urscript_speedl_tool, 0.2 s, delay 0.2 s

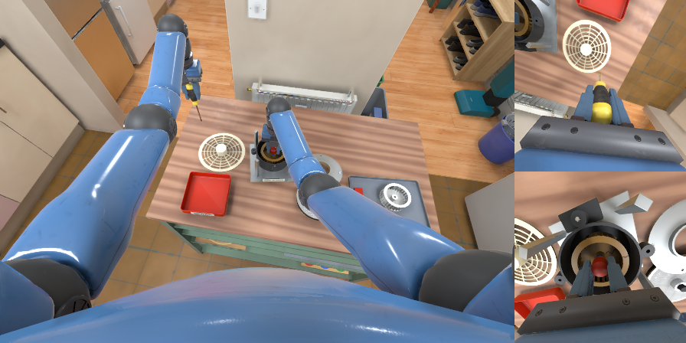R 66 771 534, -1 100 0, 99 1 -16, 28. L -227 583 637, 0 100 0, -100 0 0, 27. Base. Head -1 61. Camera 873, 0 87 49, 100 0 0

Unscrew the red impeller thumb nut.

speedl(in_tool([0.000, 0.000, 0.000, 0.00, 0.00, -0.04]), a=5) # right
rq_move(151) # right
speedl(in_tool([0.000, 0.000, 0.000, 0.00, 0.00, 0.00]), a=5) # left
rq_move(254) # left
set_base([0.000, 0.000, 0.00])
set_head([0.00, 0.00])
